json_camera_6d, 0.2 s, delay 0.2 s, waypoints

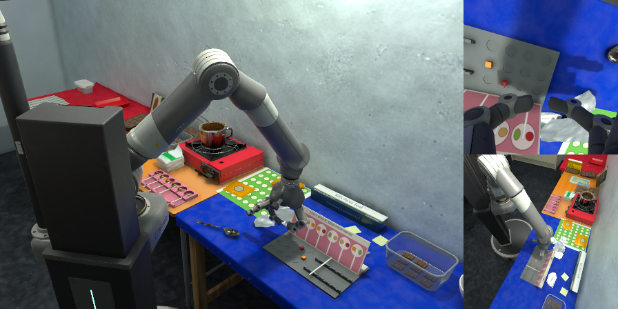R 181 245 1362, -3 87 49, -80 -31 51, 21, tips 0 -23 158, 30 124 157, 0 21 161, -30 125 156. Base. Camera 917, -1 -89 -46
{"arm": {"position": [0.181, 0.245, 1.362], "rotation": [-0.597, 0.374, -0.710, -0.802, -0.314, 0.508], "gripper": 0.021, "thumb": [0.000, -0.023, 0.158], "index": [0.030, 0.124, 0.157], "middle": [0.000, 0.021, 0.161], "ring": [-0.030, 0.125, 0.156]}, "base": [0.000, 0.000, 0.000]}

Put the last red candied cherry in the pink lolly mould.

{"arm": {"position": [0.235, 0.293, 1.338], "rotation": [-0.601, 0.374, -0.706, -0.799, -0.301, 0.520], "gripper": 0.021, "thumb": [0.000, -0.023, 0.158], "index": [0.030, 0.124, 0.157], "middle": [0.000, 0.022, 0.161], "ring": [-0.030, 0.125, 0.156]}, "base": [0.000, 0.000, -0.001]}
